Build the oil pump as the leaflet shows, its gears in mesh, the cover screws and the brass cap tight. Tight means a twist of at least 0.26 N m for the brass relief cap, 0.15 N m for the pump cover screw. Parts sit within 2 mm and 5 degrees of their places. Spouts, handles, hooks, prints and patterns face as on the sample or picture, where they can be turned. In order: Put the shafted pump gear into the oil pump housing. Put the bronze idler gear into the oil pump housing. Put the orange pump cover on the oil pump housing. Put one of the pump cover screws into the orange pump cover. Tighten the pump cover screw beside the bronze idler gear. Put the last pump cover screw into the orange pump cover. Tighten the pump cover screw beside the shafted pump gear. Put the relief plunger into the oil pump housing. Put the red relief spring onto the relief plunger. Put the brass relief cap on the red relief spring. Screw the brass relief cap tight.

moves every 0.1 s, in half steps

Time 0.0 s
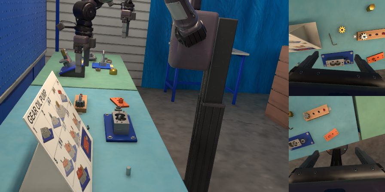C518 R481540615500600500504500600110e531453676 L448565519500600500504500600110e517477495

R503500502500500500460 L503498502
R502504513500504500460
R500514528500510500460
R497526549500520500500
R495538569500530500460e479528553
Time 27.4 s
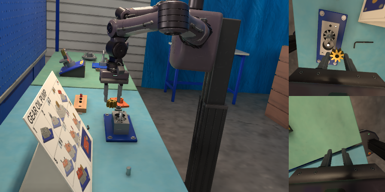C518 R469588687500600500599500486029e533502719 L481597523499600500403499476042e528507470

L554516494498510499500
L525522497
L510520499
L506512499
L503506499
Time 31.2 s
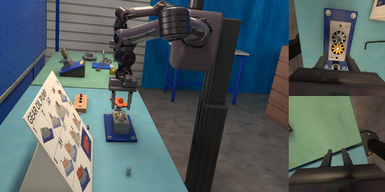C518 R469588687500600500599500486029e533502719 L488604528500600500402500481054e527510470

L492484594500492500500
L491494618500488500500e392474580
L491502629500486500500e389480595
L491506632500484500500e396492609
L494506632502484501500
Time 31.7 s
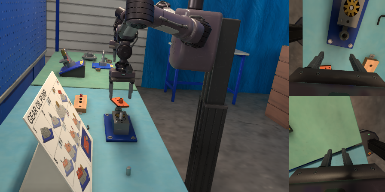C518 R469588687500600500599500486029e533502719 L485604561500600499405500469078e500505492

L492508631502484501500
L491510629502484501500
L492514628502486501500
L493520614502488501500
L495526597502492501500
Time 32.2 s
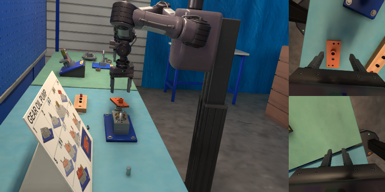C518 R469588687500600500599500486029e533502719 L482608595500600500410500456078e485510525

L496532562500496500500e490520572
L498532529502498501500
L499524509
L501512498
L502506497500500500500
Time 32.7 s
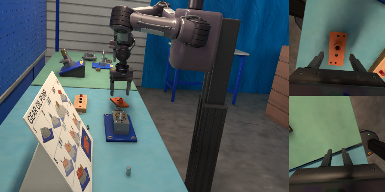C518 R469588687500600500599500486029e533502719 L481615602500600500411500455078e483514535

hold
hold
hold
hold
hold
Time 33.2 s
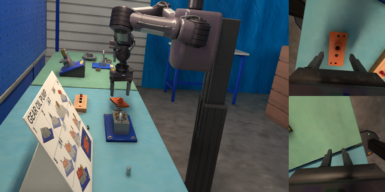C518 R469588687500600500599500486029e533502719 L481615602500600500411500455078e483515535

L502498497
L502498497
L502498497
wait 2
L502512497
L502528497
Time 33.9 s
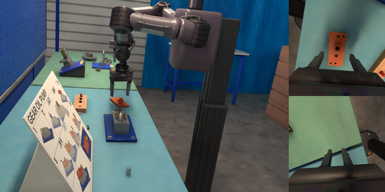C518 R469588687500600500599500486029e533502719 L481616601500600500411500455078e483515535

L502536497
L502536497
L504530498
L503520499
L503510499
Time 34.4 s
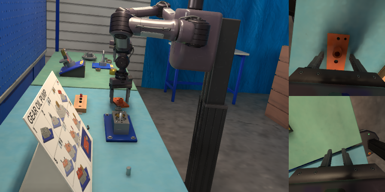C518 R469588687500600500599500486029e533502719 L482625601500600500411500455078e483520536

hold
hold
L501498498500500500472
hold
hold
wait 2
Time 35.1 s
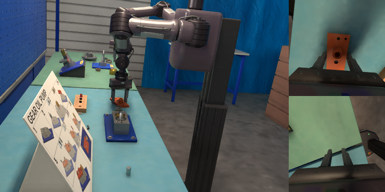C518 R469588687500600500599500486029e533502719 L482625601500600500411500455058e483521537

hold
hold
hold
L503484492500498500490
L504468486500492500500
L504456467502474501500
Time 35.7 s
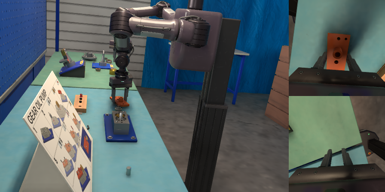C518 R469588687500600500599500486029e533502719 L482622600500600500412500453058e483519535

L507454445502454501500
L508458429500440500500
L508464424500430500500
L508470424500426500500e521490423
L508474424498422499500e523472434
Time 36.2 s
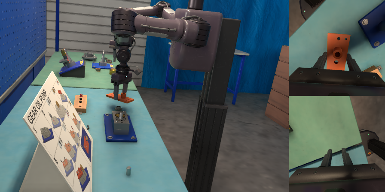C518 R469588687500600500599500486029e533502719 L483612582499600501452500412057e487516514

L509476427498420499500e527472436
L509478427500420500500e533488433
L509480427500420500500e537488436
L508478429500420500500e540476442
L507478431500418500500e543480444
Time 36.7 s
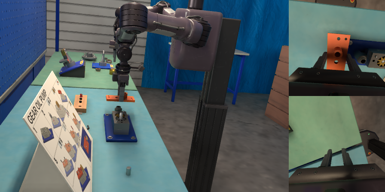C518 R469588687500600500599500486029e533502719 L485607563500600500526500403057e497510496

L509478430500418500500e550494437
L510478428500420500500e554502442
L508478429500420500500e557494444
L507478426498420499500e560486448
L507478426500422500500e565494451
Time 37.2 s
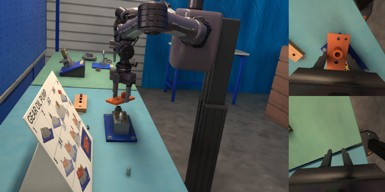C518 R469588687500600500599500486029e533502719 L487601543500600500586500449057e513508479

L509480423500424500500e572506451
L511482419500428500500e577514454
L509484423500436500500
L508490429500448500500
L506502447498468499500
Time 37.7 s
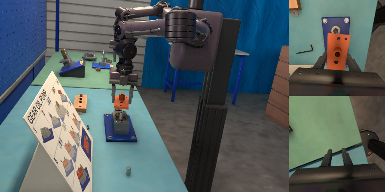C518 R469588687500600500599500486029e533502719 L489597522500600501599500511057e534512467

L504510464498484499500
L503512485
L502510497
L502506501
L502502501
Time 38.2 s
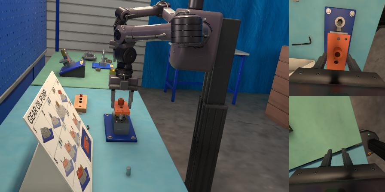C518 R469588687500600500599500486029e533502719 L489601518500600500598500518057e537514466

hold
L503498499
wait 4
L503496502
hold
hold
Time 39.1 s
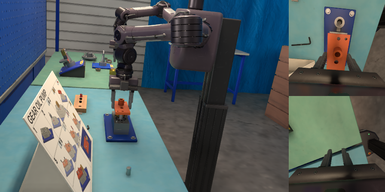C518 R469588687500600500599500486029e533502719 L489601518500600500598500518057e537514466

L502498501
hold
hold
L503502499
L503508499
L502514501
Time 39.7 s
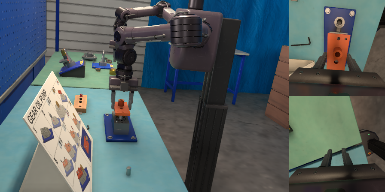C518 R469588687500600500599500486029e533502719 L489602518500600500598500518057e536514466

L502516501
L503510499
L503500499
hold
hold
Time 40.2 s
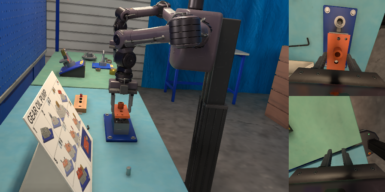C518 R469588687500600500599500486029e533502719 L489605518500600500598500518057e536515466

L502506501
L501512503
L502512501
L503510499
L503508499
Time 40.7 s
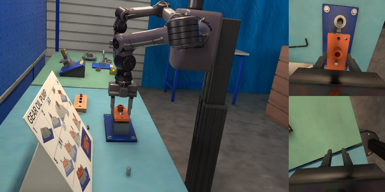C518 R469588687500600500599500486029e533502719 L489608518500600500598500518057e535515466

L502508501
L502510501
L503510499
hold
hold
L502500501
